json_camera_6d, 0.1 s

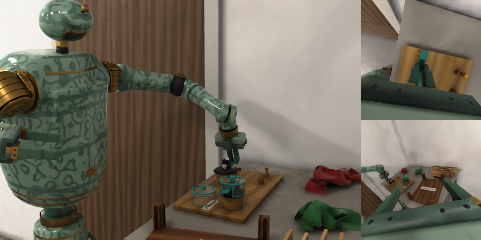R -275 56 860, 96 13 26, 23 23 -95, 110. L 209 157 1550, 20 86 47, 87 7 -49, 11. Base. Camera 544, -2 -98 -20
{"right": {"position": [-0.275, 0.056, 0.860], "rotation": [0.180, -0.965, -0.193, 0.230, 0.232, -0.945], "gripper": 0.110}, "left": {"position": [0.209, 0.157, 1.550], "rotation": [0.456, -0.506, 0.732, 0.867, 0.068, -0.493], "gripper": 0.011}, "base": [0.000, 0.000, 0.000]}

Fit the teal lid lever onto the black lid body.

{"right": {"position": [-0.275, 0.056, 0.860], "rotation": [0.180, -0.964, -0.193, 0.230, 0.232, -0.945], "gripper": 0.110}, "left": {"position": [0.197, 0.116, 1.519], "rotation": [0.443, -0.509, 0.738, 0.865, 0.027, -0.501], "gripper": 0.000}, "base": [0.000, 0.000, 0.000]}
